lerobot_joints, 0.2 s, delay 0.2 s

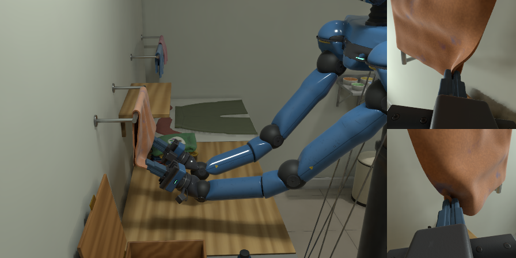R joints -16 35 43 -153 -53 63, 783 -101 295, 81 -14 56, -57 0 82, 3. L joints -15 35 44 -154 -52 65, 784 106 296, 82 13 56, 57 0 -82, 3. Torso joints 686. Base. Camera 669 1278 901, -3 -92 -38, -100 4 -1
{"right_j1.pos": -15.7, "right_j2.pos": 35.0, "right_j3.pos": 42.8, "right_j4.pos": -153.3, "right_j5.pos": -52.5, "right_j6.pos": 63.3, "right_grip.pos": 3, "left_j1.pos": -15.0, "left_j2.pos": 34.6, "left_j3.pos": 43.6, "left_j4.pos": -154.3, "left_j5.pos": -51.6, "left_j6.pos": 64.6, "left_grip.pos": 3, "t1.pos": 685.9, "forward.pos": 0.0, "left.pos": 0.0, "turn_left.pos": 0.0}

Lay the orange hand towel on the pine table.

{"right_j1.pos": -16.5, "right_j2.pos": 27.8, "right_j3.pos": 58.0, "right_j4.pos": -146.4, "right_j5.pos": -42.9, "right_j6.pos": 54.8, "right_grip.pos": 1, "left_j1.pos": -15.8, "left_j2.pos": 27.5, "left_j3.pos": 58.4, "left_j4.pos": -147.4, "left_j5.pos": -41.9, "left_j6.pos": 56.1, "left_grip.pos": 0, "t1.pos": 685.9, "forward.pos": -0.1, "left.pos": 0.0, "turn_left.pos": 0.0}
